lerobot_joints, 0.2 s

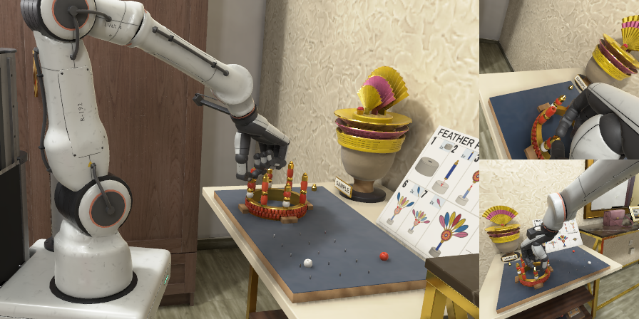R joints -44 -16 132 4 33 -26, 359 348 104, 0 0 -100, 60 80 0, 0, tips 24 50 155, 26 79 157, 9 63 103, -14 58 92, -30 57 83. Torso joints 367. Camera 378 -963 527, -4 96 -27, 100 6 6
{"j1.pos": -43.8, "j2.pos": -15.9, "j3.pos": 131.6, "j4.pos": 3.7, "j5.pos": 32.5, "j6.pos": -26.1, "grip.pos": 0, "thumb_x.pos": 24.4, "thumb_y.pos": 50.4, "thumb_z.pos": 155.2, "index_x.pos": 26.5, "index_y.pos": 79.3, "index_z.pos": 156.9, "middle_x.pos": 9.3, "middle_y.pos": 62.7, "middle_z.pos": 102.6, "ring_x.pos": -13.8, "ring_y.pos": 58.2, "ring_z.pos": 91.9, "little_x.pos": -30.4, "little_y.pos": 56.9, "little_z.pos": 82.6, "t1.pos": 367.0}

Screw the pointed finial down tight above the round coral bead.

{"j1.pos": -44.0, "j2.pos": -15.9, "j3.pos": 131.7, "j4.pos": 3.6, "j5.pos": 32.5, "j6.pos": -25.8, "grip.pos": 4, "thumb_x.pos": 24.8, "thumb_y.pos": 45.9, "thumb_z.pos": 154.7, "index_x.pos": 25.9, "index_y.pos": 83.8, "index_z.pos": 156.4, "middle_x.pos": 9.3, "middle_y.pos": 62.7, "middle_z.pos": 101.8, "ring_x.pos": -13.9, "ring_y.pos": 58.2, "ring_z.pos": 91.6, "little_x.pos": -29.8, "little_y.pos": 57.0, "little_z.pos": 82.1, "t1.pos": 367.0}
